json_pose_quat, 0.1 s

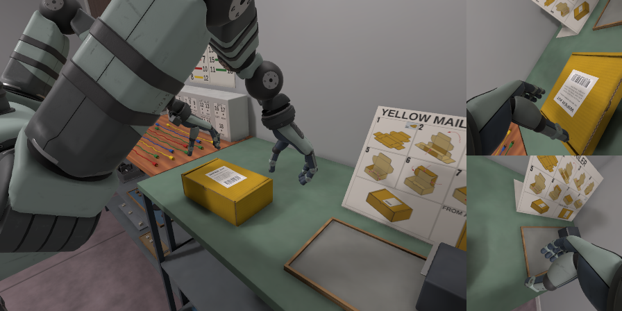R 483 -247 1044, -16 21 -96, 58 -77 -26, 53, tips 13 6 105, 18 72 106, 3 72 105, -11 73 102. L 483 60 1014, -1 0 -100, -97 23 1, 79, tips 13 6 105, 17 -86 105, 3 -85 105, -11 -86 102. Base. Camera 71 -545 1317, 60 69 -41, 73 -68 -6
{"right": {"position": [0.483, -0.247, 1.044], "rotation": [0.127, -0.940, -0.315, 0.040], "gripper": 0.053, "thumb": [0.013, 0.006, 0.105], "index": [0.018, 0.072, 0.106], "middle": [0.003, 0.072, 0.105], "ring": [-0.011, 0.073, 0.102]}, "left": {"position": [0.483, 0.060, 1.014], "rotation": [0.005, 0.621, -0.784, -0.005], "gripper": 0.079, "thumb": [0.013, 0.006, 0.105], "index": [0.017, -0.086, 0.105], "middle": [0.003, -0.085, 0.105], "ring": [-0.011, -0.086, 0.102]}, "base": [0.000, 0.000, 0.000]}

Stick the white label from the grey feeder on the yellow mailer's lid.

{"right": {"rotation": [0.127, -0.940, -0.314, 0.041]}, "left": {"position": [0.469, 0.114, 1.029], "rotation": [0.005, 0.624, -0.781, -0.005], "index": [0.017, -0.085, 0.106], "middle": [0.003, -0.084, 0.106]}}
